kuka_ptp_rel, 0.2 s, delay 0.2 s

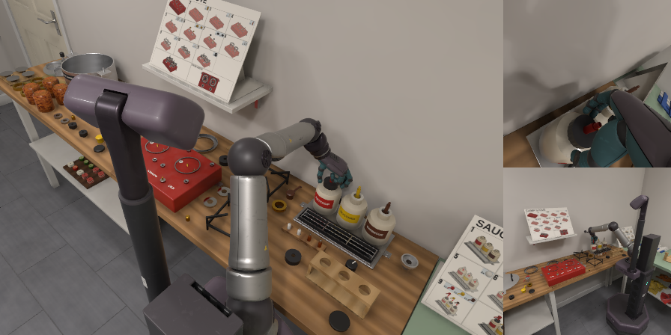R joints -43 41 -37 74 -14 63 82, 631 98 135, 0 0 -100, 48 -88 0, 61, tips 14 9 124, 24 85 125, 7 85 126, -10 41 65, -22 39 59. Torso joints 616. Base. Camera -252 -216 942, 61 46 -65, 64 -77 5

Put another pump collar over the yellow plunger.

PTP_REL {A1 -0.97, A2 -2.23, A3 -0.28, A4 0.75, A5 -0.80, A6 0.89, A7 -1.06}
GRIP(63.1)
SET_thumb({thumb_x 0.9, thumb_y -1.1, thumb_z 0.0})
SET_index({index_x 0.1, index_y 1.2, index_z 0.0})
SET_middle({middle_x 0.0, middle_y 2.2, middle_z 0.0})
